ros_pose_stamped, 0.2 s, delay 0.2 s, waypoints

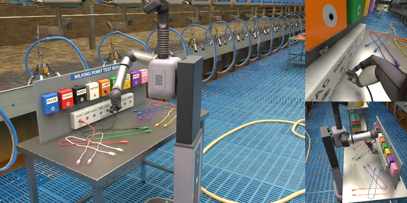R 449 -124 872, 63 -3 -78, -31 -93 -21, 3, tips 14 28 104, 14 49 105, 5 38 53, -8 36 47. Base. Camera -466 1565 1530, 33 -90 -30, -94 -35 0
pose: {position: {x: 0.4491, y: -0.1239, z: 0.8724}, orientation: {x: -0.925, y: 0.183, z: -0.329, w: 0.047}}
gripper: {position: 0.0029}
thumb: {thumb_x: 0.0143, thumb_y: 0.0280, thumb_z: 0.1042}
index: {index_x: 0.0138, index_y: 0.0491, index_z: 0.1053}
middle: {middle_x: 0.0053, middle_y: 0.0379, middle_z: 0.0530}
ring: {ring_x: -0.0083, ring_y: 0.0360, ring_z: 0.0467}
base: {forward: 0.0000, left: 0.0000, turn_left: 0.000}

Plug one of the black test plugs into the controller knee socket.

pose: {position: {x: 0.4592, y: -0.1270, z: 0.8676}, orientation: {x: -0.926, y: 0.178, z: -0.328, w: 0.049}}
gripper: {position: 0.0000}
thumb: {thumb_x: 0.0175, thumb_y: 0.0522, thumb_z: 0.0939}
index: {index_x: 0.0176, index_y: 0.0257, index_z: 0.0941}
middle: {middle_x: 0.0053, middle_y: 0.0379, middle_z: 0.0529}
ring: {ring_x: -0.0082, ring_y: 0.0351, ring_z: 0.0475}
base: {forward: 0.0001, left: 0.0000, turn_left: 0.000}
